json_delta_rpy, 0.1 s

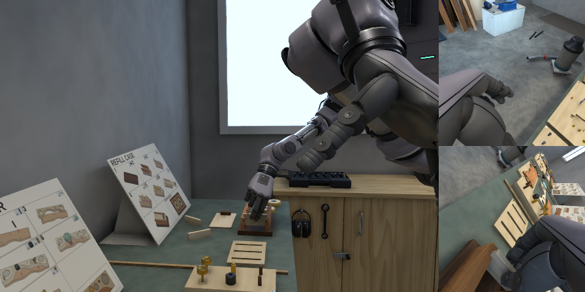R 283 -380 59, 32 -16 -93, 50 87 2, 2, tips 15 38 124, 21 55 125, 5 55 125, -12 42 56, -28 40 51. L 572 420 366, 63 13 -77, 49 -84 25, 96, tips 15 12 123, 26 -105 124, 5 -106 125, -16 -106 122, -40 -102 103. Base. Camera 793 647 439, -35 -93 -13, -93 36 -2

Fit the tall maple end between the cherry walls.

{"right": {"position": {"x": -0.1, "y": 0.0, "z": -2.1}, "grip": 0.00}}
